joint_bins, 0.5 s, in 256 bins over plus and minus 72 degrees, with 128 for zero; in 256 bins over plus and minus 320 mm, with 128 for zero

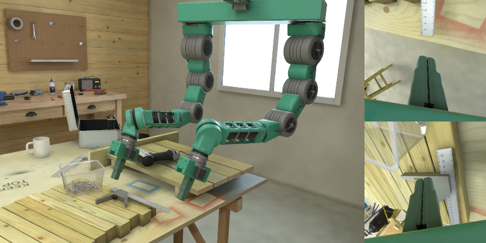R joints 6 -16 32 83 23 -85 -62, 526 -302 99, 46 -8 -88, -87 15 -47, 0. L joints -26 -2 30 68 23 -81 114, 537 -23 92, 42 -20 -88, -80 37 -47, 0. Torso joints 426. Base. Camera 1405 429 571, -87 -45 -21, -47 88 3

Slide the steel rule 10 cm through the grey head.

130 134 123 120 125 137 123 0 127 135 123 120 124 136 127 0 128 128 128 128
